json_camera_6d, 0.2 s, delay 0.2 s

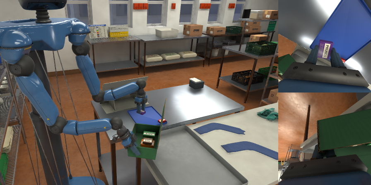R -7 352 1228, 55 80 26, 17 -41 89, 13. L 16 140 1613, 1 91 42, 65 -32 68, 41. Base. Camera 927, 2 -91 -42
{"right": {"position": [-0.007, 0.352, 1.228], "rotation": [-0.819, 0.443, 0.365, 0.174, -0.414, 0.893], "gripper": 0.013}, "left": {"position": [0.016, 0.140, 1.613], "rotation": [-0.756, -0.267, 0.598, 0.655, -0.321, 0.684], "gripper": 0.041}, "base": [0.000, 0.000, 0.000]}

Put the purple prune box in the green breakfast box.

{"right": {"position": [-0.007, 0.351, 1.227], "rotation": [-0.815, 0.443, 0.373, 0.175, -0.426, 0.888], "gripper": 0.007}, "left": {"position": [0.057, 0.148, 1.503], "rotation": [-0.924, -0.090, 0.371, 0.376, -0.378, 0.846], "gripper": 0.033}, "base": [0.000, 0.000, 0.000]}
